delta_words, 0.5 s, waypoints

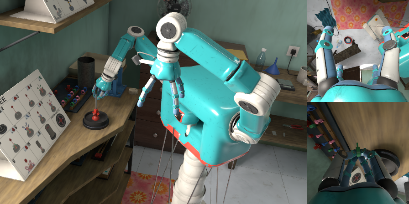R -213 770 1355, -36 92 12, 20 20 -96, 3, tips 0 -8 123, 9 0 124, 0 8 124, -8 0 124. L 70 419 759, 0 100 0, -52 0 86, 126, tips 0 73 123, 73 0 123, 0 -73 123, -73 0 123. Base. Camera 1679, 5 49 87, 99 -10 0

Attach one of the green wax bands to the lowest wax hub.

R right 47 up 8 near 68 tipaway 14 ccw 38 tipright 11 close 3t500505497i488501494m501490495r510501494 L right 0 B500500500
